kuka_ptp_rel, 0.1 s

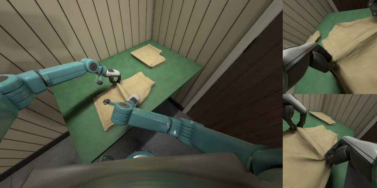R joints 38 -2 -71 101 -17 -111 111, 429 39 55, 27 21 -94, 73 -68 6, 0, tips 9 44 123, 21 49 125, 4 64 123. L joints 82 32 -94 70 94 -38 -26, 603 138 54, 5 3 -100, -55 84 0, 2, tips 18 -35 124, 21 -53 125, 5 -51 125. Torso joints 306. Base. Head -4 54. Camera 141 -5 551, 58 -4 -81, -7 -100 0

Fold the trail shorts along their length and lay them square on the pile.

R: PTP_REL {A1 0.40, A2 -0.27, A3 -0.28, A4 0.18, A5 -0.44, A6 -0.77, A7 -0.33}
L: PTP_REL {A1 0.11, A2 0.67, A3 0.30, A4 0.95, A5 -0.13, A6 0.39, A7 0.19}
L: GRIP(0.0)
